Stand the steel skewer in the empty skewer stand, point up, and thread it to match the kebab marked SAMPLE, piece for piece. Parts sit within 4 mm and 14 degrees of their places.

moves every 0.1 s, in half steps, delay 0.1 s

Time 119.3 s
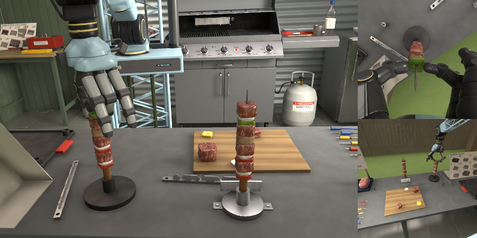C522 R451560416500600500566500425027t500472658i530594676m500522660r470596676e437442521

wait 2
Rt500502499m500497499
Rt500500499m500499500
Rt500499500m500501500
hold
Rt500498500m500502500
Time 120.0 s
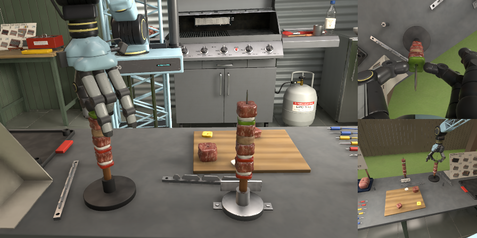C522 R451560417500600500566500425028t500471658i530594676m500522660r470596676e437442521

Rt500497500i500510495m500505500r500510495
Rt500494500i500520489m500508500r500517490
Rt500492501i500520488m500510499r500521487
Rt500494500i500518488r500516489
Rt500497500i500511492m500504500r500512491
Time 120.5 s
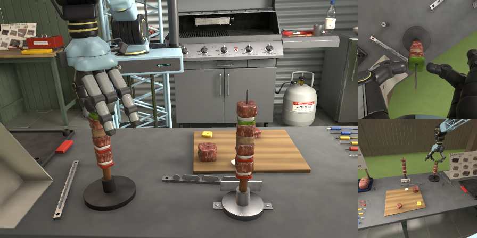C522 R451560417500600500566500425041t500466658i530611667m500530660r470612667e437442521

R510502507500496500500i500507494
R527504518500488500500i500503497r500505496
R550508529500478500500i500503498r500504496
R570518532500472502500
R588532535500466502500
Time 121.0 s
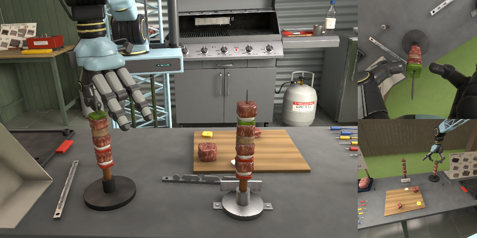C522 R457561420500600500572500431048t500463658i530624658m500534660r470623659e439440523

R604542534500460500500
R610548534500456500500
R616552533500454498500
R616556533500452500500
R616554531500452500500
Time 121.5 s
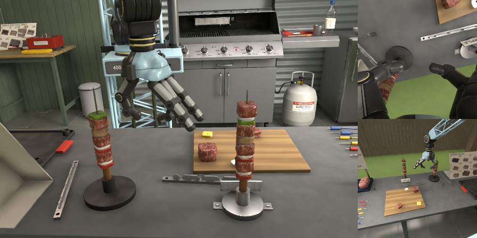C522 R486573429500600501594500465048t500463658i530625657m500534660r470625657e450443520

R617556529498454498500
R615556527498454498500
R613556527500454498500
R615554527500454500500
R607552524500458500500
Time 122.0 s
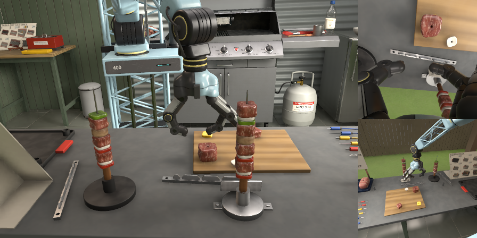C522 R516588437500600501600500507048t500463658i530625657m500534660r470625657e462452512

R597546524498462498500
R577538518498470498500
R561528514498476498500
R543518511500484498500
R518508505500492500500
